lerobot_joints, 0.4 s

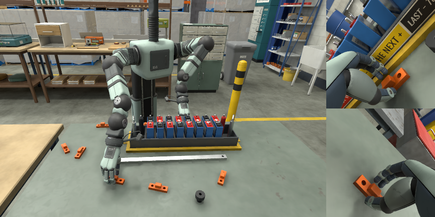R joints 102 35 28 48 36 -7 -15, 636 -512 24, 0 0 -100, 70 -71 0, 27, tips 13 19 105, 19 60 105, 5 59 105, -8 34 55. L joints 111 -6 48 103 33 37 -13, 494 -87 26, 19 -9 -98, -87 44 -22, 27, tips 13 -19 105, 20 -59 105, 5 -59 105, -8 -34 56. Torso joints 785. Base. Camera 1135 -635 572, -74 49 -47, 54 84 2
{"right_j1.pos": 101.9, "right_j2.pos": 34.8, "right_j3.pos": 27.5, "right_j4.pos": 47.5, "right_j5.pos": 35.8, "right_j6.pos": -6.9, "right_j7.pos": -15.2, "right_grip.pos": 34, "right_thumb_x.pos": 12.6, "right_thumb_y.pos": 19.3, "right_thumb_z.pos": 104.6, "right_index_x.pos": 19.4, "right_index_y.pos": 59.5, "right_index_z.pos": 105.2, "right_middle_x.pos": 5.1, "right_middle_y.pos": 59.3, "right_middle_z.pos": 105.1, "right_ring_x.pos": -8.4, "right_ring_y.pos": 33.6, "right_ring_z.pos": 55.4, "left_j1.pos": 110.7, "left_j2.pos": -5.8, "left_j3.pos": 47.7, "left_j4.pos": 103.0, "left_j5.pos": 32.8, "left_j6.pos": 37.5, "left_j7.pos": -13.5, "left_grip.pos": 33, "left_thumb_x.pos": 12.7, "left_thumb_y.pos": -19.4, "left_thumb_z.pos": 104.6, "left_index_x.pos": 19.8, "left_index_y.pos": -58.9, "left_index_z.pos": 105.2, "left_middle_x.pos": 5.1, "left_middle_y.pos": -58.9, "left_middle_z.pos": 105.3, "left_ring_x.pos": -8.0, "left_ring_y.pos": -33.9, "left_ring_z.pos": 55.8, "t1.pos": 784.8, "forward.pos": 0.0, "left.pos": 0.0, "turn_left.pos": 0.0}

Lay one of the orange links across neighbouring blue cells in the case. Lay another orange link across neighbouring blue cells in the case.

{"right_j1.pos": 101.9, "right_j2.pos": 34.8, "right_j3.pos": 27.5, "right_j4.pos": 47.5, "right_j5.pos": 35.9, "right_j6.pos": -6.9, "right_j7.pos": -15.2, "right_grip.pos": 20, "right_thumb_x.pos": 12.6, "right_thumb_y.pos": 25.3, "right_thumb_z.pos": 104.6, "right_index_x.pos": 19.4, "right_index_y.pos": 54.5, "right_index_z.pos": 105.2, "right_middle_x.pos": 5.1, "right_middle_y.pos": 54.3, "right_middle_z.pos": 105.1, "right_ring_x.pos": -8.4, "right_ring_y.pos": 33.6, "right_ring_z.pos": 55.5, "left_j1.pos": 110.7, "left_j2.pos": -5.8, "left_j3.pos": 47.8, "left_j4.pos": 103.0, "left_j5.pos": 32.8, "left_j6.pos": 37.5, "left_j7.pos": -13.5, "left_grip.pos": 20, "left_thumb_x.pos": 12.6, "left_thumb_y.pos": -25.4, "left_thumb_z.pos": 104.6, "left_index_x.pos": 19.8, "left_index_y.pos": -53.9, "left_index_z.pos": 105.2, "left_middle_x.pos": 5.1, "left_middle_y.pos": -53.9, "left_middle_z.pos": 105.3, "left_ring_x.pos": -8.0, "left_ring_y.pos": -33.9, "left_ring_z.pos": 55.9, "t1.pos": 784.8, "forward.pos": 0.0, "left.pos": 0.0, "turn_left.pos": 0.0}
